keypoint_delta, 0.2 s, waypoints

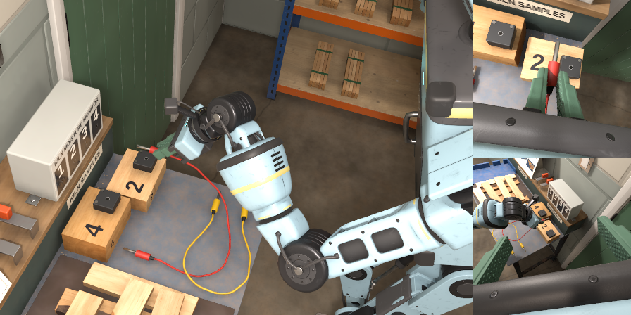R 191 567 1069, -71 50 -50, -69 -34 64, 110. L -52 971 861, -62 77 18, 27 -1 96, 13. Base. Camera 1132, 8 75 66, 99 -11 0

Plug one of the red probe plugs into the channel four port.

R500500500 L468497536495498488502498514 B500500500
